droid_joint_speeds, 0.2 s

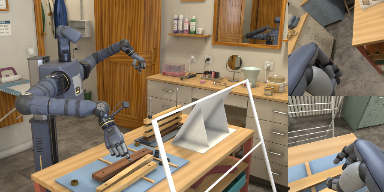R joints 93 88 -98 100 50 -62 105, 532 -583 123, 43 13 -90, 29 -96 0, 19, tips 15 23 124, 15 71 126, 6 43 74, -10 40 66, -21 39 59. L joints 71 97 -43 118 91 -78 23, 422 430 274, 3 0 -100, -100 3 -3, 0, tips 21 -44 80, 17 -47 124, 6 -44 74, -10 -40 66, -22 -39 60. Torso joints 675. Base. Camera 760 -1720 687, -14 96 -26, 99 14 0

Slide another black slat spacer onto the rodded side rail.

[-0.17, -0.11, 0.05, -0.72, -0.04, 0.00, 0.22, 0.80, 0.000, 0.000, 0.000, 0.000, 0.000, 0.000, 0.000, 0.000, 0.000, 0.000, 0.000, 0.000, 0.000, 0.000, 0.000, 0.00, 0.00, 0.00, 0.00, 0.00, 0.00, 0.00, 1.00, 0.000, 0.000, 0.000, 0.000, 0.000, 0.000, 0.000, 0.000, 0.000, 0.000, 0.000, 0.000, 0.000, 0.000, 0.000, 0.000, 0.000, 0.000, 0.00]
